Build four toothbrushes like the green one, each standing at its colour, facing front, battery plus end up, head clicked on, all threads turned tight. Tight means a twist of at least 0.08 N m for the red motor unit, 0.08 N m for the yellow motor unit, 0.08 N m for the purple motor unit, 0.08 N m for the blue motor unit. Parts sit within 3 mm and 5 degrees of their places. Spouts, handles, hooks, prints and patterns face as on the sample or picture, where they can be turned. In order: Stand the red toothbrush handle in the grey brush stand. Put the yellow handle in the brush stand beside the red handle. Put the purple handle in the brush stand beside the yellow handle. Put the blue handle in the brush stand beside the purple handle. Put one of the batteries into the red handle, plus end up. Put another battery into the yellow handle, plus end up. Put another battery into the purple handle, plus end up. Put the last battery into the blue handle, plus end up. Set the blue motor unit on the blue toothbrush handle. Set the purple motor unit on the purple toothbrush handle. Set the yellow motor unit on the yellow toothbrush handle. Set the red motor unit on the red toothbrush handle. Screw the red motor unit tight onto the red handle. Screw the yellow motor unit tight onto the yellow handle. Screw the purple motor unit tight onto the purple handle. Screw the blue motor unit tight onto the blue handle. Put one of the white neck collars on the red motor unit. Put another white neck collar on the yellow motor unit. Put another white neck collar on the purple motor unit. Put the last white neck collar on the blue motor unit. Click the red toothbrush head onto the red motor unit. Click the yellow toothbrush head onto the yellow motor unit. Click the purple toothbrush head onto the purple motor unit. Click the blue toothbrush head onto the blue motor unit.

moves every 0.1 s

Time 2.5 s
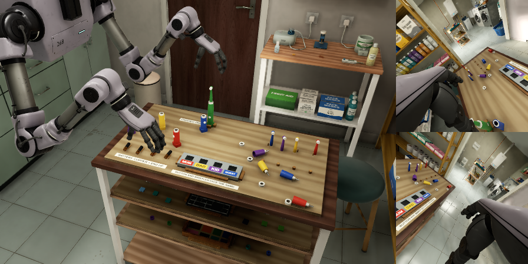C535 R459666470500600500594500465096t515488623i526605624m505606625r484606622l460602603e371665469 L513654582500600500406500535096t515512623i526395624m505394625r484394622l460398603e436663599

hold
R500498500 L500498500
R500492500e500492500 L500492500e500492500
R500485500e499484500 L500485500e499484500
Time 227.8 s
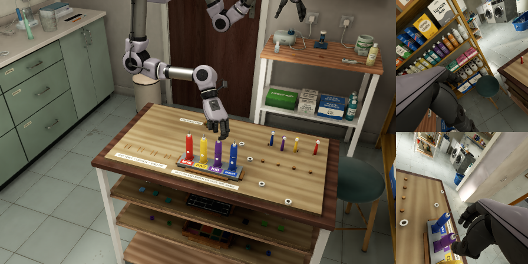C535 R521690515499600500541500409040t515519624i523575625m505574626r489540566l473537559e438643576 L609624658500600500406500535096t515512623i526395624m505394625r484394622l460398603e532633675

R500502500
R499511500500499499500
R499520501t500502500i500498500m500497500
R499524501t500505500i499494500m500494500
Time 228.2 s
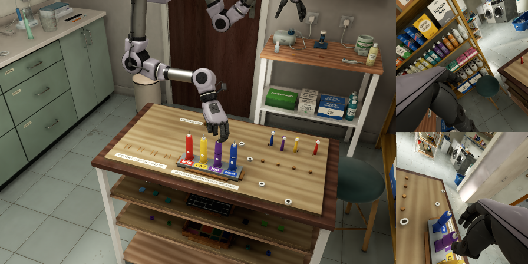C535 R520694515500600500542500409040t515520624i523574625m505574626r489540566l473537559e438643576 L609624658500600500406500535096t515512623i526395624m505394625r484394622l460398603e532633675

R500521500t500508500i499491500m500491500
R500516499t500510500i499490500m500490500
R500512500t500510500i499494500m500494500
R500507500t500504500i499494500m500495500
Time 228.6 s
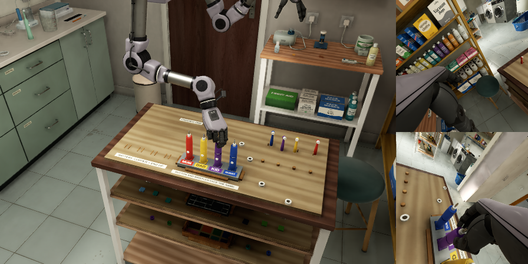C535 R521701515500600500542500409020t515529625i522565626m505563626r489540566l473537559e439643577 L609624658500600500406500535096t515512623i526395624m505394625r484394622l460398603e532633675

R499504501t500501499i500497499m500498499
Rt501507498i500496499m500496498r500500498l500500499
R499503501500504500500t502513496i500495498m500495497r500500497l500500497
R499503500500521500500i500494498r500500497
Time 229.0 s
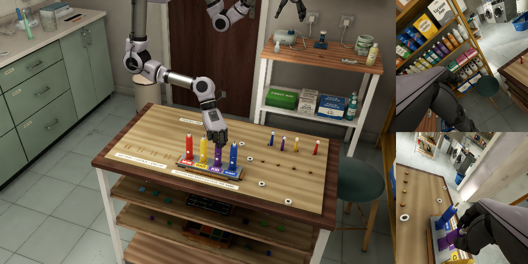C535 R521701515501600500540499408019t515529624i522563625m505562625r489540564l473537558e439643577 L609624658500600500406500535096t515512623i526395624m505394625r484394622l460398603e532633675

R500503501501541500500r500500497l500500497
R501502501501552500500r500500497l500500498
R500502501500555501500r500500497l500500498
R500502500500555501500r500500497l500500498
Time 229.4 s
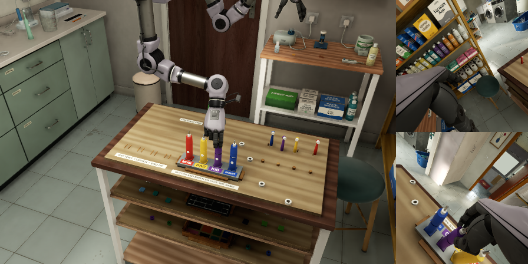C535 R521701515501600500478500403019t515529624i522563625m505562625r489540560l473537555e455644580 L609624658500600500406500535096t515512623i526395624m505394625r484394622l460398603e532633675

R501502500501555501500
R500502500501555501500m500495499r500501498l500501498
R500503501501555501500t501509498i500496499m500496499
R499503501501554501500t500503500i500499500m500499500r500500501l500500501
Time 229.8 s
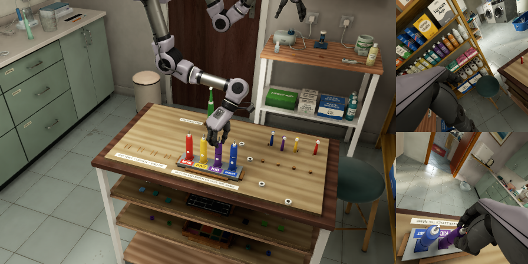C535 R521702515501600499416500445019t515529624i522563625m505562625r488541558l473538553e474641572 L609624658500600500406500535096t515512623i526395624m505394625r484394622l460398603e532633675

R499502500501552501500t500499500i500501500m500500499
R499502500501534501500m500501500
R499501501500514501500t501500500i500501500m500501500
R499501501t501500500i500501500m500501500
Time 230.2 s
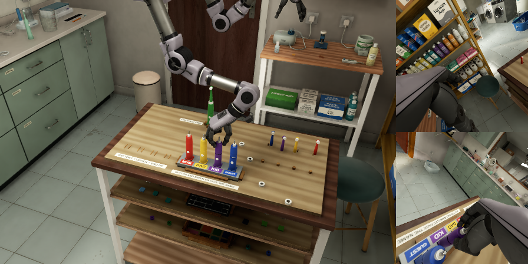C535 R521702515500600499400500492022t514527624i522564625m505564625r489541559l473538554e483637564 L609624658500600500406500535096t515512623i526395624m505394625r484394622l460398603e532633675

R500500500t501497500i500503500m500503500
Rt500495500i501506500m500506500r500499502l500500501
R500500500501486499500r500499504l500500503
R500500500501464499500t500498500m500504501r500500505l500500504
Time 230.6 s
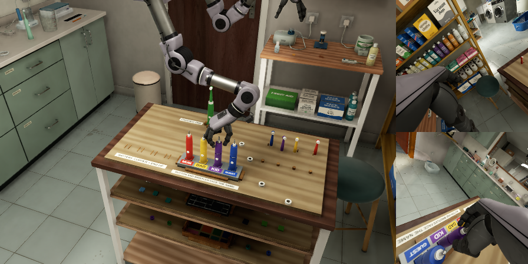C535 R521702515500600500401500485032t515523624i523570625m505569625r489540561l473538555e482638565 L609624658500600500406500535096t515512623i526395624m505394625r484394622l460398603e532633675

R500501501500449500500r500500504
R500501501499444500500r500500503l500500502
R500500500499443500500
R499500501499443500500l500500501
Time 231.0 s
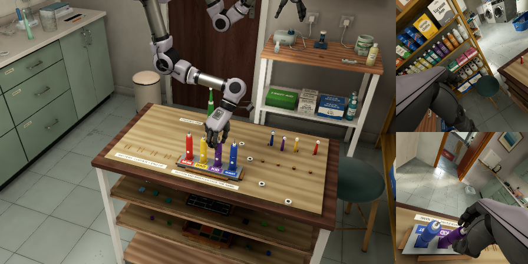C535 R521702515500600501437501422034t515522624i523571625m505571625r489540566l473538559e467643576 L609624658500600500406500535096t515512623i526395624m505394625r484394622l460398603e532633675

R500499501499442500500
R500499501500444500500
R500499500500443499500
R499500500500443499500
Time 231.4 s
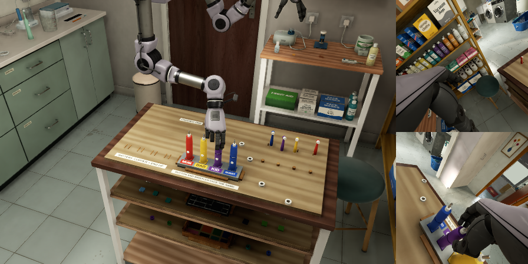C535 R521702515499600501513501401034t515522624i523571625m505571625r489540566l473538559e447644579 L609624658500600500406500535096t515512623i526395624m505394625r484394622l460398603e532633675

R499500500499443499500
R500499499500443499500
R500499499500444499500
R500499499500442499500
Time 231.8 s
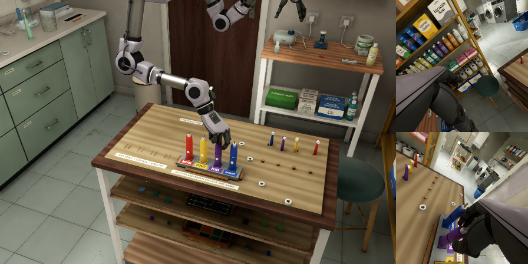C535 R520702515498600500580501441034t515522624i523571625m505571625r489540566l473538559e431640567 L609624658500600500406500535096t515512623i526395624m505394625r484394622l460398603e532633675

R500499500501443499500
R500499500501443499500
R500499499501443499500
R500499499501443500500m500499500
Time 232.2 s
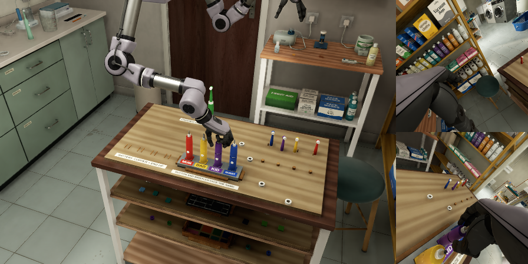C535 R520703515499600498599501517034t515522624i523571625m505571626r489540566l473538559e429633547 L608624658500600500406500535096t515512623i526395624m505394625r484394622l460398603e532633675

R501498499501443500500t500504500i500496500m500496500
R502498500501442500500t500507500i499493500m500492500
R501498500502457500500t500510500i499490500m500494500
R501499501502478500500t500504500i500495500m500494500
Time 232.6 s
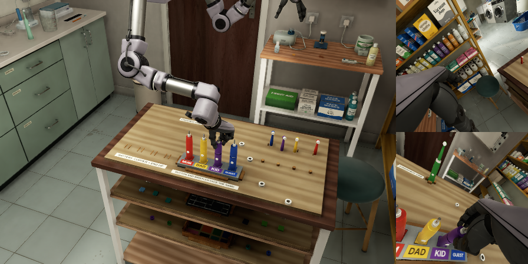C535 R521702515500600499562501579022t515528624i522565626m505564626r489540566l473538559e444632537 L609624658500600500406500535096t515512623i526395624m505394625r484394622l460398603e532633675

Rt500500499i500499499m500499499
Rt500505498i500497498m500497498r500501499l500500499
Rt501511497i500495498m500496498r500500497l500500497
R501499500500506500500t501510498
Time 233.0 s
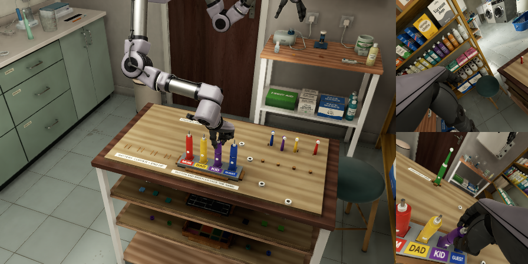C535 R520702515500600500557500582020t515528624i522564625m505563625r489540564l473538558e446632537 L609624658500600500406500535096t515512623i526395624m505394625r484394622l460398603e532633675

R500500500500526500500t501508498i500496499m500497499r500500497l500500498
R499500500500546501500r500500497l500500498
R498500501501555500500t501508498i500495499m500496499r500500497l500500498
R500499501501557499500t501510498r500500497l500500498
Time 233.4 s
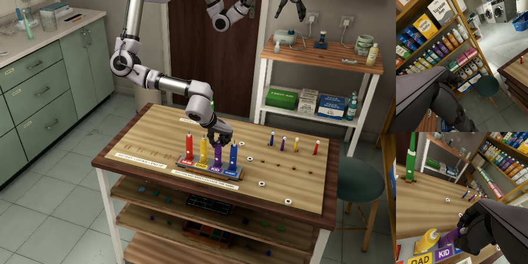C535 R520702515498600500591502542020t515529624i522564625m505563625r489540560l473538555e433632541 L608624658500600500406500535096t515512623i526395624m505394625r484394622l460398603e532633675

R500500501500558499500t501511497i500494499m500495498r500501497l500501498
R501500501499558499500l500501498
R501500502499558499500t501512497i499493498m500494498r500501498l500501498
R501499501499558499500r500501498l500501498
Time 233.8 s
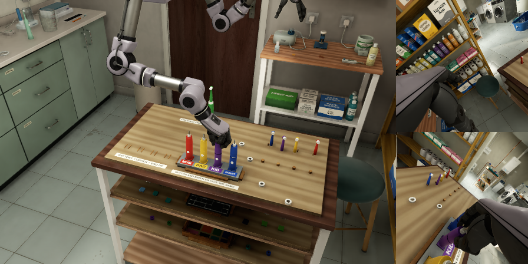C535 R520702515499600501593501464019t515529624i522564625m505563625r488541557l473539553e428638560 L609624658500600500406500535096t515512623i526395624m505394625r484394622l460398603e532633675

R501500501499558500500t502512497r500501499
R501500501499558500500
R501500501499557500500r500501499l500501499
R501499500499558500500
